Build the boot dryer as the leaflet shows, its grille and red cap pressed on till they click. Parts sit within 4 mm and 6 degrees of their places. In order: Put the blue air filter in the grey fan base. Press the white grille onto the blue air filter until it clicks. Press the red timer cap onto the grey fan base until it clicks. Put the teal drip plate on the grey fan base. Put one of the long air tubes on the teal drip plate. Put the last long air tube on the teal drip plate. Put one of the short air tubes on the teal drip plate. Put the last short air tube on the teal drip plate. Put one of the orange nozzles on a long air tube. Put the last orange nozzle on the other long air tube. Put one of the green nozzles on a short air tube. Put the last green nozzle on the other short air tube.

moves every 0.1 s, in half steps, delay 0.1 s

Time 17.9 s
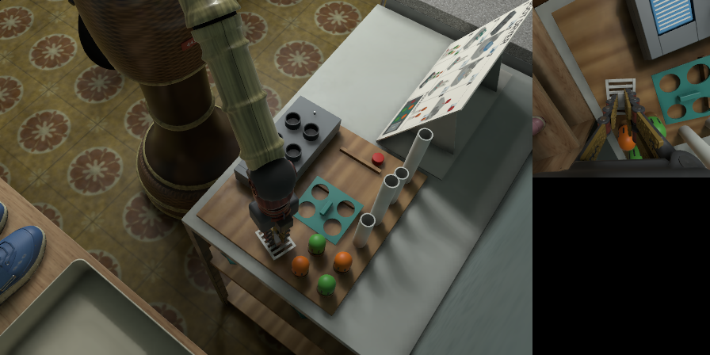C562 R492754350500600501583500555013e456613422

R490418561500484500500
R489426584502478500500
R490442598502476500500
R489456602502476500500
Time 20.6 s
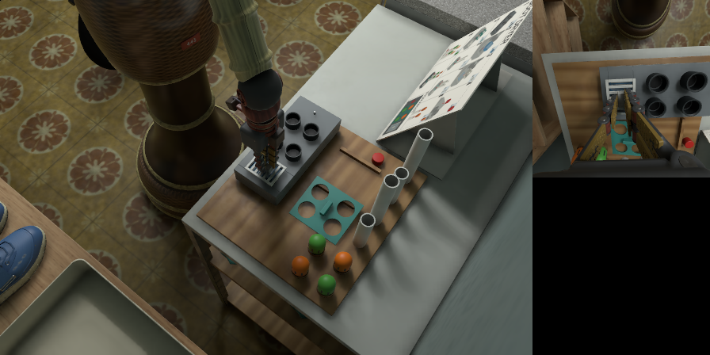C562 R487746390500600501561499579013e456588441

R498510501498498500500
R498512501
R498512501
R498512500
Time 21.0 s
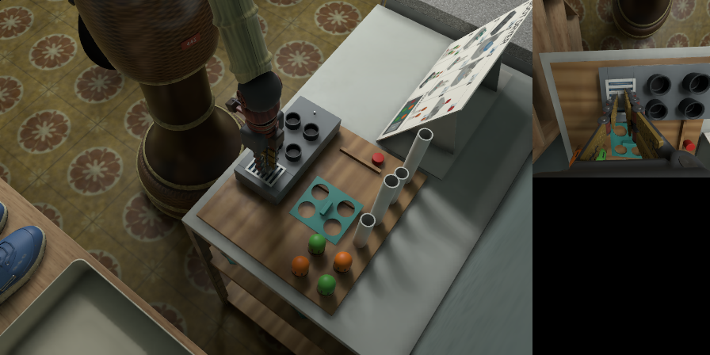C562 R487748390500600500561500580013e456590440

R498520501
R498528501
R498534500
R498540500
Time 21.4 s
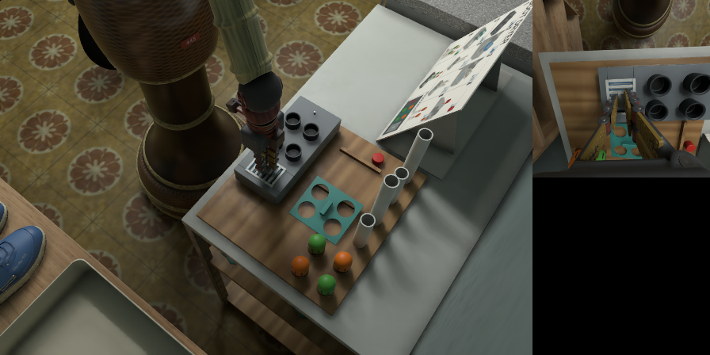C562 R487748390500600500561500580013e457591439

hold
hold
R498520501
R498504501
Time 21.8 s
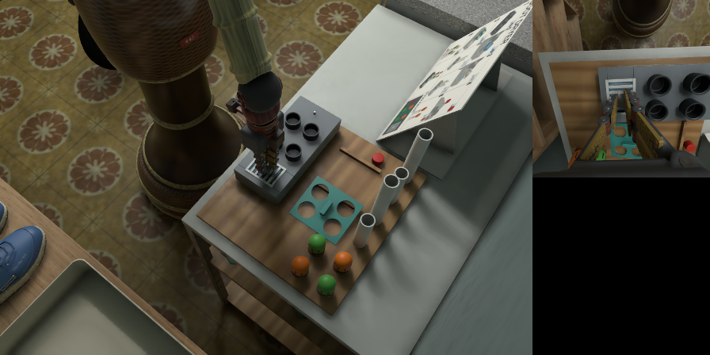C562 R487748390500600500561500580013e457591439

R498496501
R496492501
R498490500
hold
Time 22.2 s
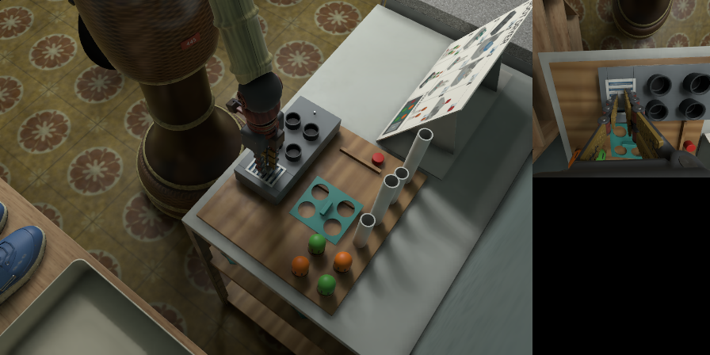C562 R487748390500600500561500580013e456590440

hold
R498492500500502500515
hold
hold
hold
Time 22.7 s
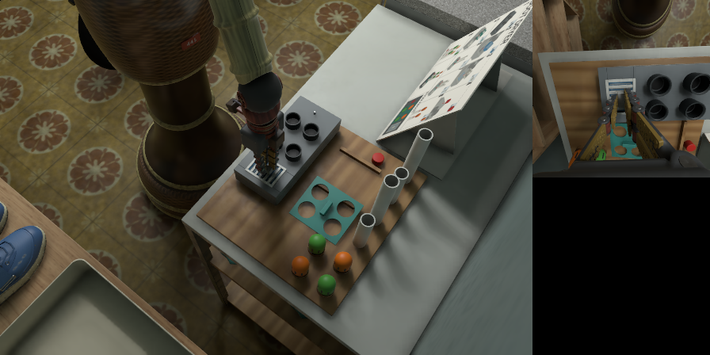C562 R487748390500600500561500579013e456590440

hold
R498496501500500500500
hold
hold
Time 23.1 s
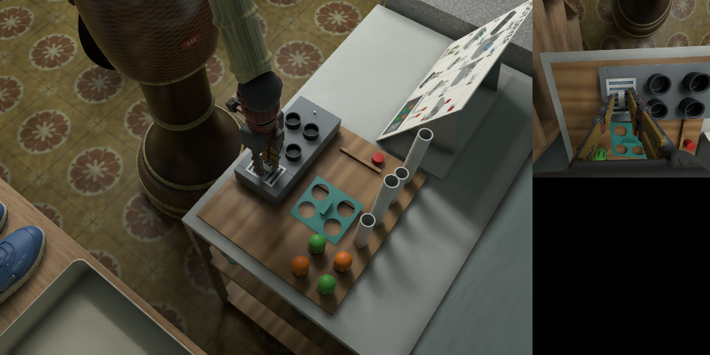C562 R487748390500600500561500579028e456589440

hold
hold
R498476501
R503456503500498500518
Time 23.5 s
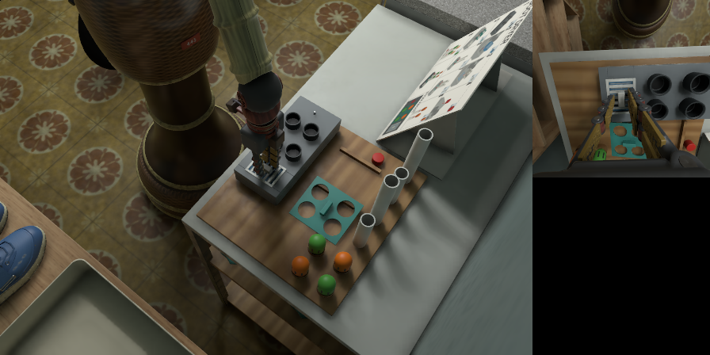C562 R487747390500600501561500579028e456589441

R525438506500490500500
R550440514500478500500
R581448515500462500500
R598464519500448500500
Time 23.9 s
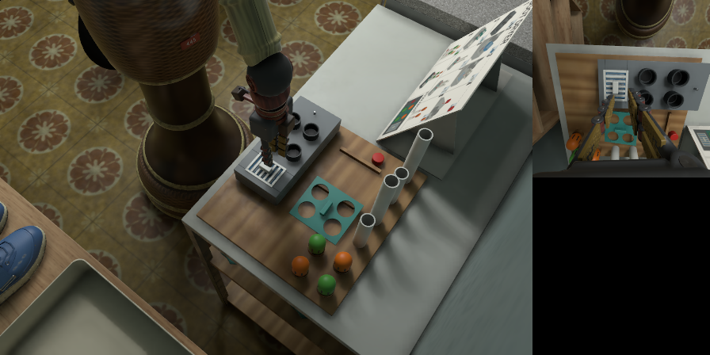C562 R496735392500600500548500587030e458582446

R609478519500440500500
R609490519500438500500
R607498519502438500500
R607504519502438499500
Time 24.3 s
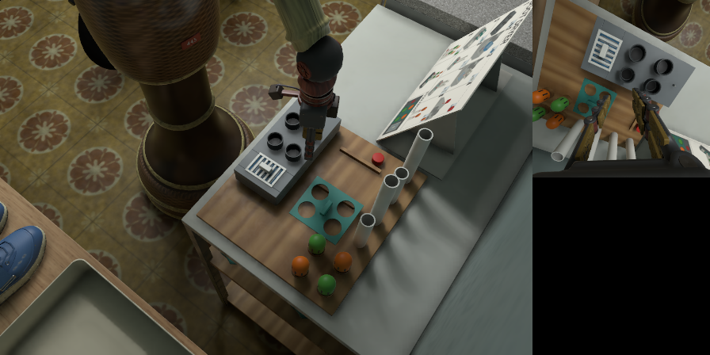C562 R519733396499600500507500600046e470586450

R607510519500438498500
R606516521500438498500
R607522519500438498500
R601528517500440498500
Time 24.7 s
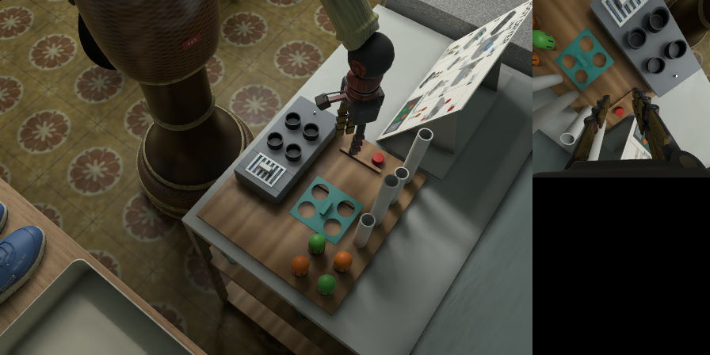C562 R542737400498600501463499593046e482596452

R589538515499452498500
R571546512499466496500
R541544508499482496500
R516532504500492498500
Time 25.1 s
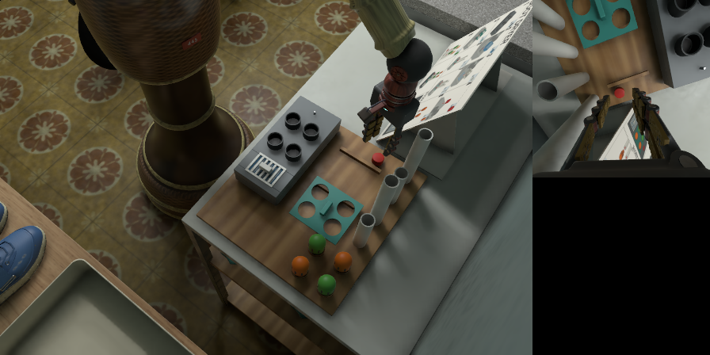C562 R558747403499600500439499579046e492609453

R500516500
hold
R496498499
hold
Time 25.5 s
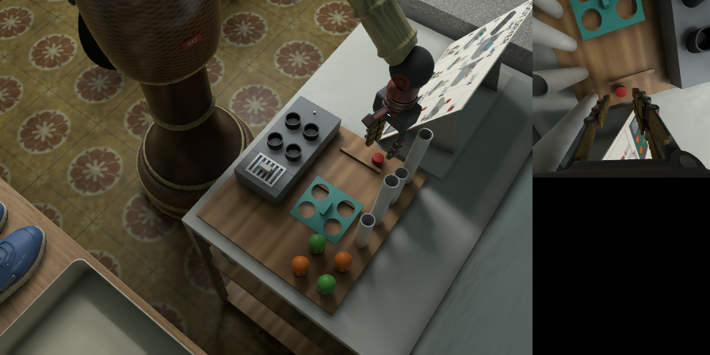C562 R558749403499600501439499579046e492612453

hold
hold
hold
R496496501
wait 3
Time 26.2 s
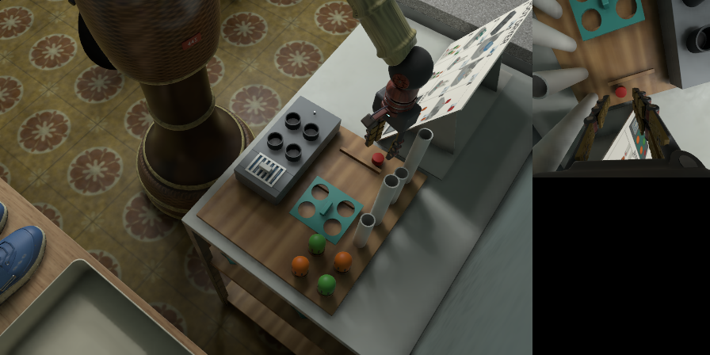C562 R558749403499600501439499579046e492612452

hold
R496508499
R496524499499500498500
R496542501
R498546501
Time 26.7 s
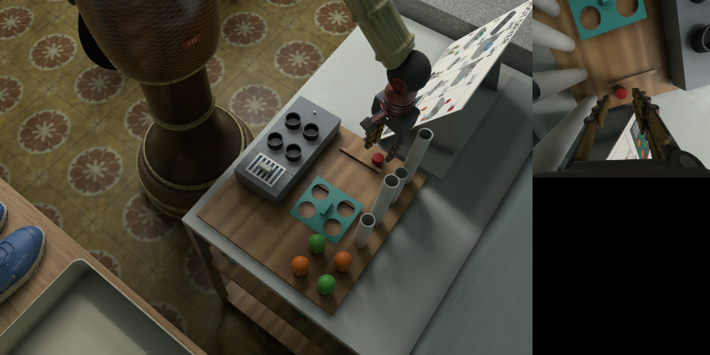C562 R558754402500600500439500579046e493615452

R498538501
R498524500498500500460
R498508500498500500460
R496502501500500500460
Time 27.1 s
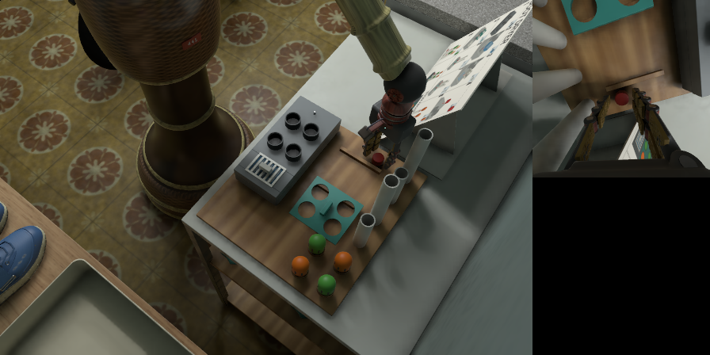C562 R558761402499600500439500579046e494620451

hold
hold
R498496501500500500460
hold
